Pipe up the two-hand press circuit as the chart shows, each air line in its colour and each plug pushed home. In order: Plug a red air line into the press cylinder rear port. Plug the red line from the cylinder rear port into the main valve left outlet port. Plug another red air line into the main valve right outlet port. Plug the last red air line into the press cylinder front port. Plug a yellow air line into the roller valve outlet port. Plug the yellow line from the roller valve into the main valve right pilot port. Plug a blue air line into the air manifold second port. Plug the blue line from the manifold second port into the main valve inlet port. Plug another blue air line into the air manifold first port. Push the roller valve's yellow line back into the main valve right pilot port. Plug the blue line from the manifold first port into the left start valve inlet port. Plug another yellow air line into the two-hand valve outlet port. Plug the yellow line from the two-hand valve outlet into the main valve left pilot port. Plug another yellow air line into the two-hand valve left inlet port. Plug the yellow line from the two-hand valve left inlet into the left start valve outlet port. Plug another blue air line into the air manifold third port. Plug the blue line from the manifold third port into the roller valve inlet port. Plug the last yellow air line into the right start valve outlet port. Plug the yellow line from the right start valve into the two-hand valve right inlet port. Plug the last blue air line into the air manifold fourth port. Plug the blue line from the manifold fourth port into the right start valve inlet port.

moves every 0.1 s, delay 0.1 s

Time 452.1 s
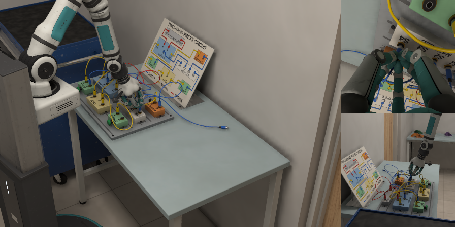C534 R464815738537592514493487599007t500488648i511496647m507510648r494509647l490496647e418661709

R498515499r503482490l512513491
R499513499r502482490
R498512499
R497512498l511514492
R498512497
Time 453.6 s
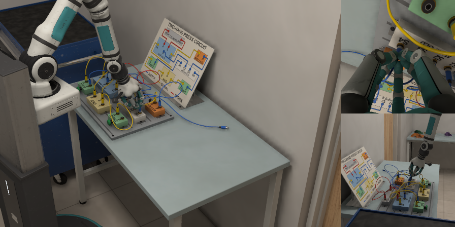C534 R464816738536592514493488599007t500488648i511496647m508510648r494509647l491497647e418661709

Rl510515491
hold
Rt500502499
R499500499t500498499i502499500m501501499r499484490l506513492
R499501499t500495499i505498500m503504499r496487491l501512492
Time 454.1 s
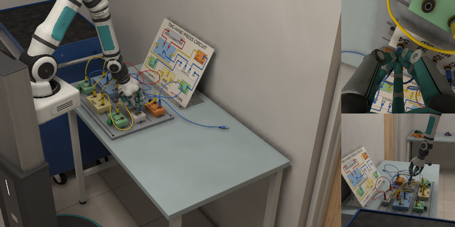C534 R464816738535593513494488599007t500488648i511496647m508510648r494509647l491497647e418661709

Rt500492499i508497500m504507499r493492491l496511492
Rt500492500i509497500m505507500r491494492l493510493
R500499498t500494500m504506500r491496493l492509494
Rr492497495l493508496
R499497499i503500500r494498497l494507498
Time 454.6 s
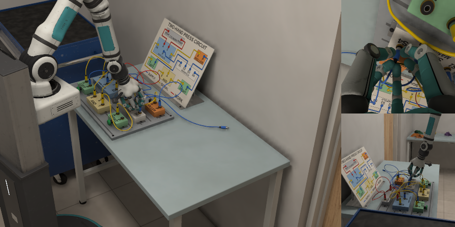C534 R464817738535593513494488599023t500478647i520493647m513517647r487511641l483497642e419662709

R498497499i502500500r495499500l496506500
R497497498r496500502l497505501
R497497498r497501503l498504502
R497498498r498501503l499503502
Rr499502503l500501502
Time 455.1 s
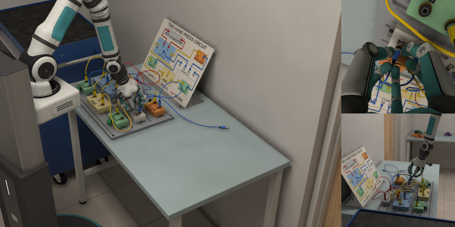C534 R463816737535593513494488599028t500478647i522493647m513518647r484513643l477499644e418661709

Rr500503503l500500502
Rr501503503l501499501
Rt500499500i501500500r501504502l500497501
R501500499t500496500i505499500m502503500r500506501l496495501
R504500500t500494500i507498500m503505500r499507500l493494501
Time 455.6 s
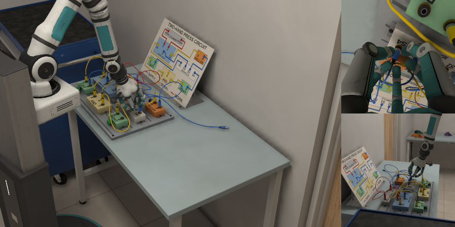C534 R463816737536592514494488599031t500477647i523493647m514519647r484518647l477496646e418661709

R505500501i508498500l494495501
Ri506498500m502503500l497497500
Ri504499500l500498500
hold
Ri501500500
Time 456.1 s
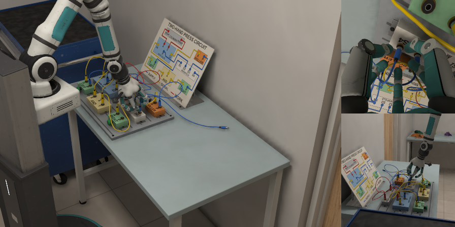C534 R464816738535593514494488599041t500472647i530490646m517523647r483523647l472491647e418661709

hold
Ri499500500
Ri498501500
Ri501500500l501500500
R500487498502500499500t500504500i498501500m498497500r502497500l504501500
R501469498504501497500t500505500i496501500m497496500r503496500l505502500
R502455498507507496500t500505500m497496500r503496500l505502500
R503449498511517497500t500503500i495501500m498497500r503497500
R510453497515525500500i495502500
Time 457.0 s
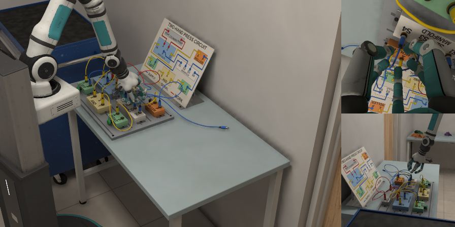C534 R465802738541590518501480598032t500477647i526491647m514520647r485520647l477493647e406651698

R518462496517529503500i498501500r500499500
R525473495518530504500i497501500r500499500
R531483495518530505500
R534490494517531507500
R534496494517531508500
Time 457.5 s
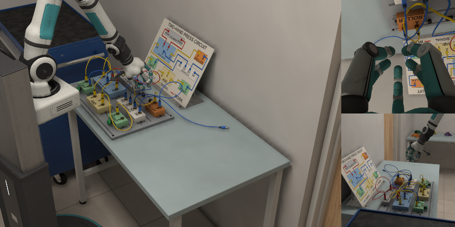C534 R477786736546586522553453571029t500477647i522493647m513519647r486518647l478493647e403647690

R534498494517530508500
R534499494518530507500
R533499494518530507500
R532498494518529508500
R532497494518528508500
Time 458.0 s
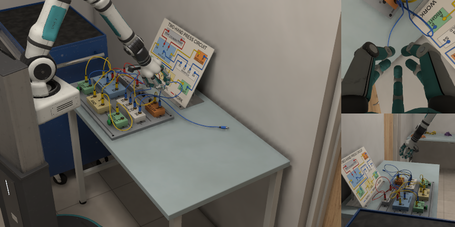C534 R496786733546585524586450511029t500477647i522493647m513519647r487518647l478493647e413651690

R533497494518528509500
R534498494518529509500
R534498494518529510500
R533500495519528510500
R534503494521528509500
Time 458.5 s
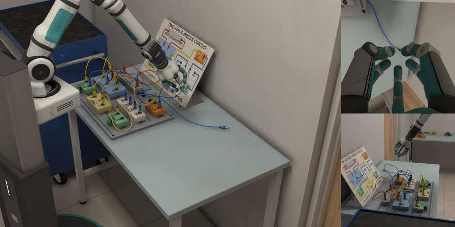C534 R515786730546584529582472450029t500477647i522493647m513519647r487518647l478493647e424657689

R531508494521526507500
R527511495519523505500
R523513496517521504500
R518514496515519503500
R515515497513517501500
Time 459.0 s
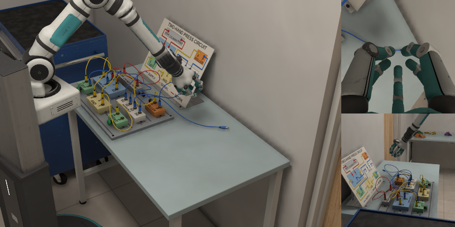C534 R530792728551578536551506414029t500477647i522493647m513519647r487518647l478493647e435666688

R512516498510515500500
R510515498508514499500
R509515498507515499500
R508515498506515498500
R507515499504514498500
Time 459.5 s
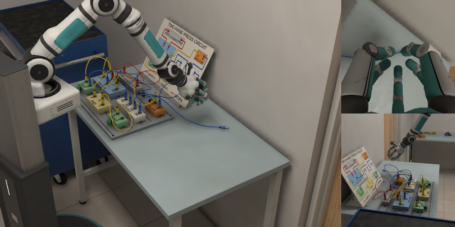C534 R537801727561572533525521406029t500477647i522493647m513519647r487518647l478493647e442674691

R508515499502514498500
R508515499500514498500
R507515499499514498500
R508516498499515499500
R509517498499516500500
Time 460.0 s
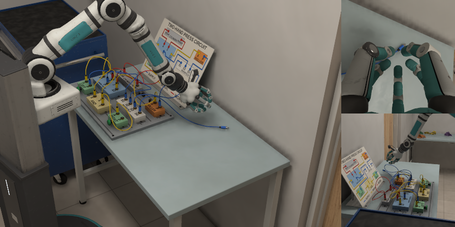C534 R542809727570569519503523403029t500477647i522493647m513519647r487518647l478493647e445680696

R510517499499516500500
R510518499500516501500
R510520498500514502500
R510521498500509501500
R508516498500504500500
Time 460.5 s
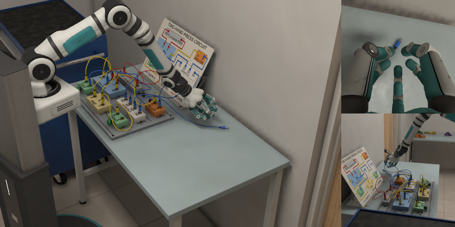C534 R548821726570571497474521406029t500477647i522493647m513519647r487518647l478493647e451694704

hold
hold
hold
hold
hold
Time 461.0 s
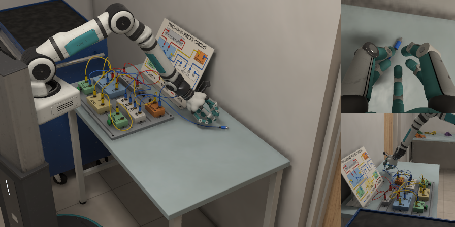C534 R550824725570571495472522406029t500477647i522493647m513519647r487518647l478493647e451696705

hold
hold
R499499500
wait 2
R500500499
R505505498500497500500
R511511497500494500500
R515513497501492500500
R515513497501492499500
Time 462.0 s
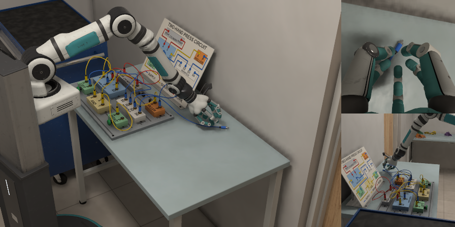C534 R554828725570571501479522405029t500477647i522493647m513519647r487518647l478493647e454701702

R511513497
R508512500
R505508500
R502506499
hold
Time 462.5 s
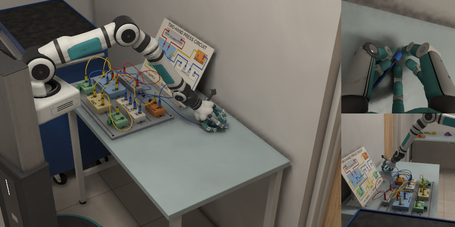C534 R559834725571570504483522404028t500477647i522493647m513519647r488517646l480493646e457708701

hold
Rr498502501
Rr497502501l497501501
R499502500t500502500i498501500m499498500r499500501l499501501
Rt500505500i495502500m497495500r501497501l503502501
R498503499t500509500i492503500m495493500r503494501l506503501
R498503499t500511500i490503500m493491500r504492501l508504501
R497502499t500505498i493502497m496494497r502495498l504503498
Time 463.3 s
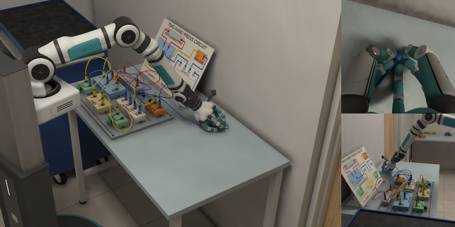C534 R559835725571571504483522404014t500485647i515495647m509513647r493512646l487494646e457709701

R497502499t500512493i483506490m489485490r508487491l515506491
R497502499t500508496i489503495m493491494r505491495l509505495
R497501499t500505498i493502497m495494497r503493497l506504497
R497501500t500504499i495502498
hold
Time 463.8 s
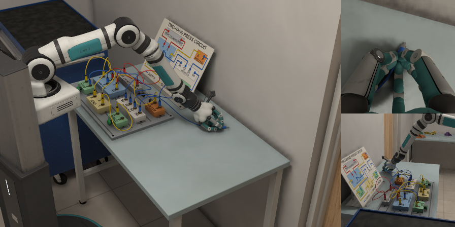C534 R558836725571570504483522404006t500489646i510497645m507509646r495509645l491496645e457709702

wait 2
R498500499
R498496499
R498488499
R499472500r503494497l506503497
R499463500t500500501i501500501m500500501r498501501l498500501
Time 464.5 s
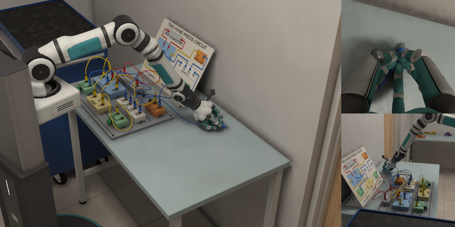C534 R558830725571570504483522404006t500489646i510497645m507509646r494509646l490496646e456704701

R499474499t500503498i497501498m497497498r502496498l503502498
Rt500505497i494502497m495494496r504494496l507503496
Rt500502499i499500500m499499499r500499500l501501500
R499499500t500503499i497501499m497496498r502496498l504502498
Rt500505497i494502496m495494496r504494496l507503496
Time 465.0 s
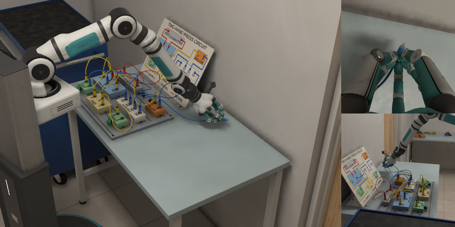C534 R558824725571571504483522404008t500488647i511496646m507509647r493510647l488495647e454699701

Rt500506497
Rm495493496r504493496
Ri494502497
R498497500499499500500
R489485502496494500500
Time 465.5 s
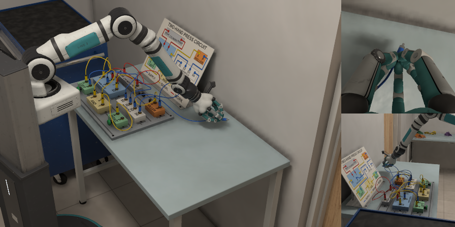C534 R557824725571571503483522404005t500489646i510497646m506508647r494509646l489495646e454699701

R480471505492489499500
R475465506486482498500
R474465506481476497500
R475466506479473495500
R476467505479473494500
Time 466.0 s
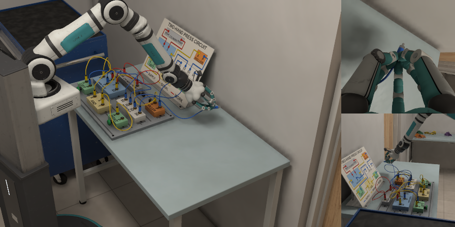C534 R545806728572569510520493402005t500489646i510497646m506508647r494509646l489495646e444680699

R477469505479473494500
R478470505479473493500
R477473506480473492500
R475476507480473492500
R473480508480473492500
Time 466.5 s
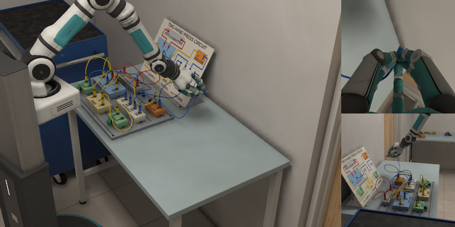C534 R532791732573565521560453435005t500489646i510497646m506508647r494509646l489495646e433666696

R472484509481473492500
R471489509481473493500
R471492509481472492500
R471496510481472492500
R470498511482472492500
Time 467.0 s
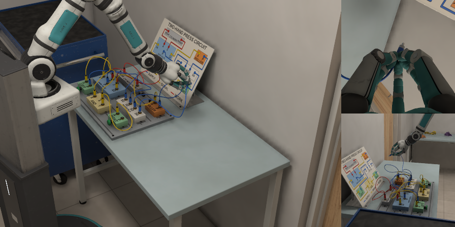C534 R516785738568564535570429494005t500489646i510497646m506508647r494509646l489495646e424659694

R470499511483472491500
R471500510483472490500
R471499511484471490500
R471499511485471490500
R471499510485471489500
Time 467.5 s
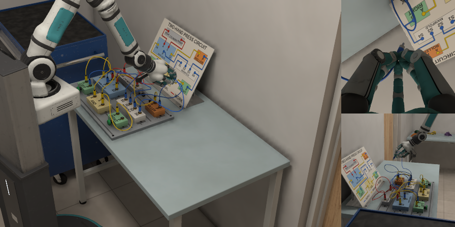C534 R500785745557566549543425551005t500489646i510497646m506508647r494509646l490495646e419655693

R471500510486470488500
R472499511487470488500
R471499510488470488500
R470499509489470487500
R469499506489470487500
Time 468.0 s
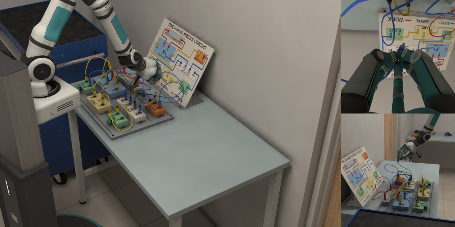C534 R483785751542568560487439578005t500489646i510497646m506508647r493509646l490495646e415653692

R468499500489470487500
R467499493490470486500
R469499482490470486500
R471500472490471485500
R473504464490471485500
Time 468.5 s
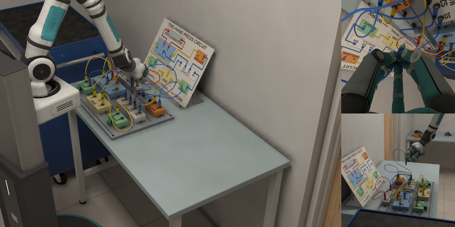C534 R465785745525572565431466564005t500489646i510497646m506508647r493509646l490495646e409649686

R474511460490470487500
R476524463490468490500
R478535469491468493500
R482540478494470496500
R485539485496474499500
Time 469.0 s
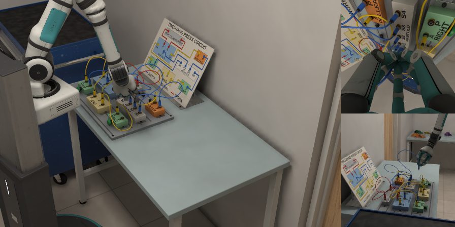C534 R452800728500579561402488516005t500489646i510497646m506508647r493510646l490495646e420654682

R488533489497484502500
R490525491498494504500
R494514495
R498504498
hold
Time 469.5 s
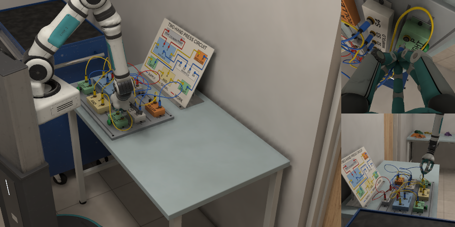C534 R448811724489581558401485501005t500489646i510497646m506508646r493510646l490495646e432662683

hold
hold
R498502498503506501500
R497504497506511501500
R497505496506512500500
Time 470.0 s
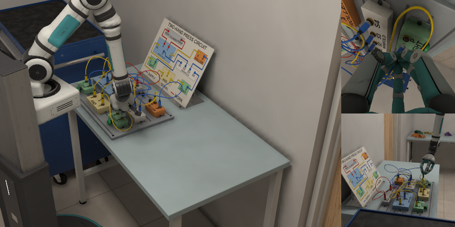C534 R447812724493578562402484509005t500489646i510497646m506508646r493510646l490495646e434663682

R498505497505512500500
R497506501504508500500
R496506504
R497505503500500500500
R499504500
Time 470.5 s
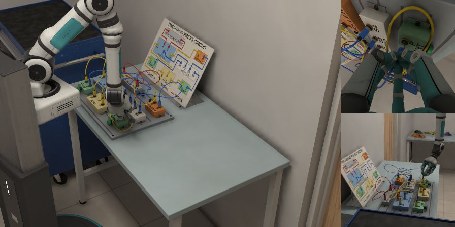C534 R446815725500575567403483519006t500489646i510497646m506508646r493510647l490495646e438667681

R500503498
hold
hold
hold
R500500500493500500500
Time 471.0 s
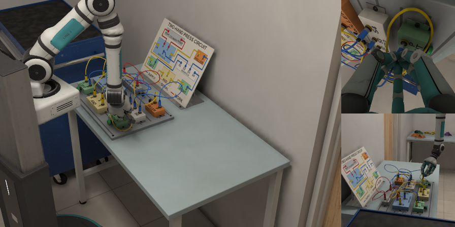C534 R446816724500574567403483519006t500489646i510497646m506508646r493510647l489496646e439668681

R500500501487500500500
R499499502485500500500
R499499501484500500500
R500500500484500500500
R501501500486500500500
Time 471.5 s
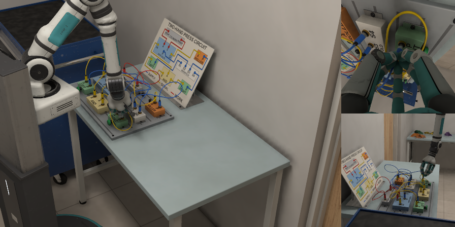C534 R446815724500589545403489523006t500489646i510497646m506508646r493510647l489496646e427660689

R502503500491500500500
R501506500
R500508499
R500509498
R500508499
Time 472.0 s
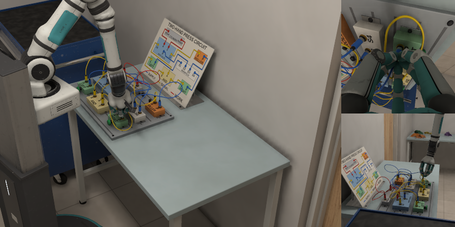C534 R447817724500592539403490524005t500489646i510497646m506508646r493510646l489495646e427660692

R500509499
hold
R500507500
R500503501
R499499500l507504497
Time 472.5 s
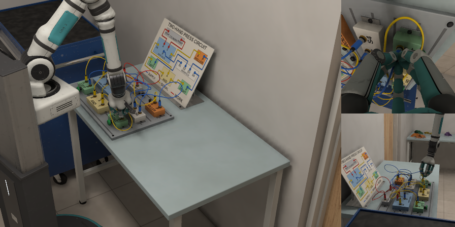C534 R447817724500592539403490524005t500489646i510497646m506508646r494510646l489495646e427660692

R499497500
R499496500
R499496500
Rt500506497i493503496m495493495r505493495l508504495
Rt500507496i491503495m494492494r505492494l509505494
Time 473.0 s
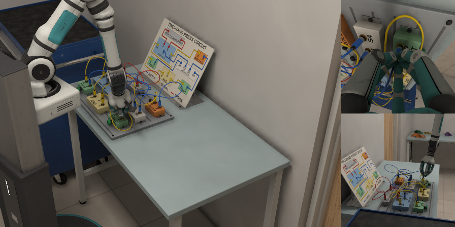C534 R447816724500593538403490524005t500489646i510496646m506508646r494509646l490495646e425659692

R499498499500500500500t500508495i490504494m493491493r506491493l510505493
Rt500509495i489504493m493490492r507490493l511505493
hold
R500499499t500504497i495502496m496495495r504494495l506504495
R500501499t500495500i505499500m503504499r497502499l496500499
Rt500489500i511497501m507510500r493508500l490498500
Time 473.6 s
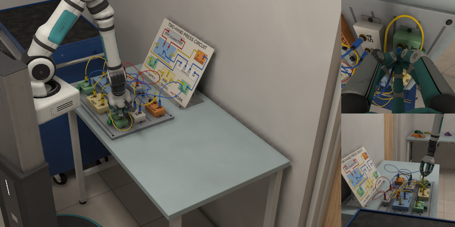C534 R447816724500593538403490524005t500489646i509497645m506508646r494510646l490495646e426659692

Rt500489501i511497502m507510501r493509501l489498501
Rr493509502l489498502
R499499498r496504501l494499501
R499499497i502499500r499501500l498500500
R500500496l501500500
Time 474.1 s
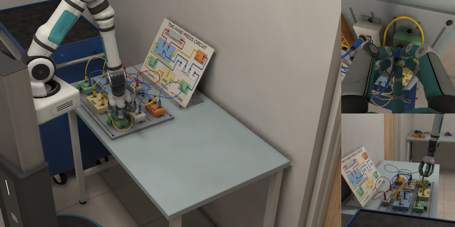C534 R446816724500593538403490524029t500478647i520494647m513518646r486519647l478493647e426659692

R500500496l501500500
R499499496
R499499497
hold
hold
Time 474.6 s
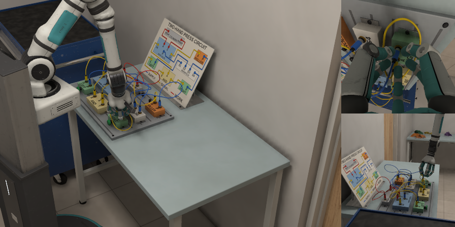C534 R447816722500593538403490524029t500478647i521493647m513518646r486519646l478493647e426659691

R508484504502499496500t500498500i502500500m501501500r500501500l499500500
R518467509503499491500t500495500i505498500m503504500r497504500l495498500
R524455512505499488500t500491500i508497500m505507500r495507500l492497500
R528449514506499486500t500489500i510497500m506509500r492510500l489497500
R534448509506501486500t500489500i511496500m507510500r492510500l489496500
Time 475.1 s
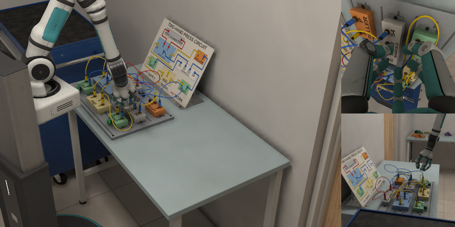C534 R457798728515589544403506522044t500470647i528491646m517524646r483524646l472491646e410649686

R539451501505504486500t500492500i509497500l491497500
R545460488504507488500
R549468476503510491500r499501500
R551474469503511492500
R550477466502511492500
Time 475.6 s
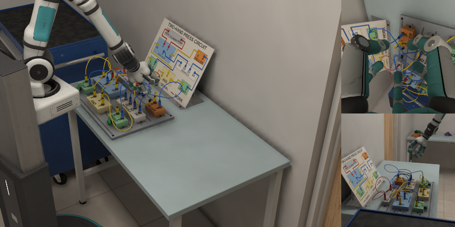C534 R483777720539580546410523536061t500462647i537488647m522531646r477531646l463488646e400645678

R546481460501512494500
R539486454500512496500
R523496452500512498500
R507504454500512500500
R497507462500510502500
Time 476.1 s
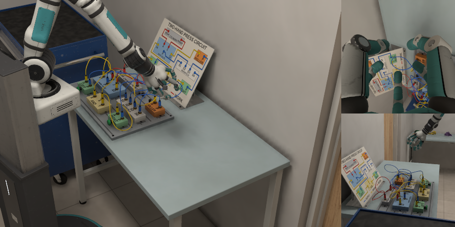C534 R500773696553577537421527555061t500462647i537488647m522531646r477531646l463488646e403645672

R494508471499507502500
R495505484499504501500
hold
hold
R500500500
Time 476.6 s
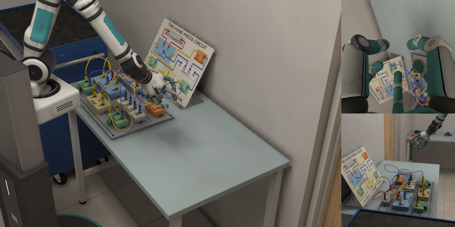C534 R498775688553578533425526560061t500462647i537488647m522531646r477531646l463488646e403645671

hold
hold
hold
hold
hold
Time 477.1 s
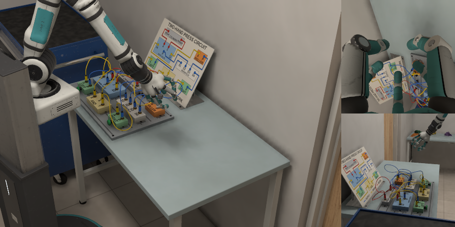C534 R498775688553578533425526560061t500462647i537488647m522531646r477531646l463488646e403645671

hold
hold
hold
hold
hold
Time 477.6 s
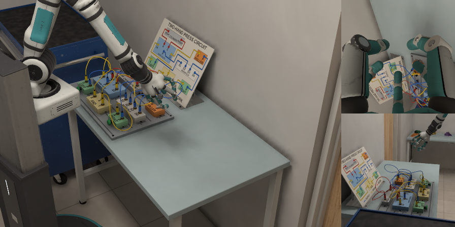C534 R498775688553578533425526560061t500462647i537488647m522531646r477531646l463488646e403645671

done
